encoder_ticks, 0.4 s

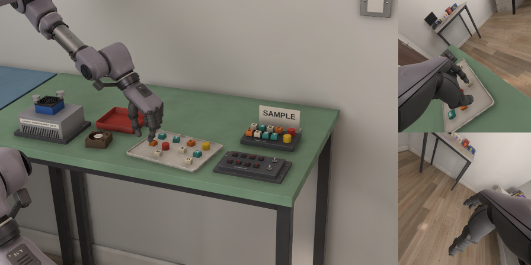R joints 21 22 82 23 -67 -3, 592 -425 190, 0 0 -100, 100 0 0, 96, tips 15 -12 123, 26 105 124, 5 106 125, -16 106 122, -40 102 103. L joints -52 20 118 5 -28 14, 186 339 59, 0 -1 -100, -100 6 0, 18, tips 15 -24 125, 22 -69 125, 5 -44 74, -11 -40 66, -27 -38 60. Torso joints 733. Base. Camera 1190 -923 860, -49 75 -45, 84 54 -3
2292,2295,2984,2307,1283,2013,96,15,-12,123,26,105,124,5,106,125,-16,106,122,-40,102,103,1453,2281,3392,2107,1730,2202,18,15,-24,125,22,-69,125,5,-44,74,-11,-40,66,-27,-38,60,733,0,0,2048

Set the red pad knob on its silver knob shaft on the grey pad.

2292,2296,2984,2307,1283,2013,96,15,-12,123,26,105,124,5,106,125,-16,106,122,-40,102,103,1499,2365,3355,2142,1727,2252,18,14,-24,125,23,-69,125,5,-43,74,-11,-41,66,-27,-38,60,733,0,0,2048
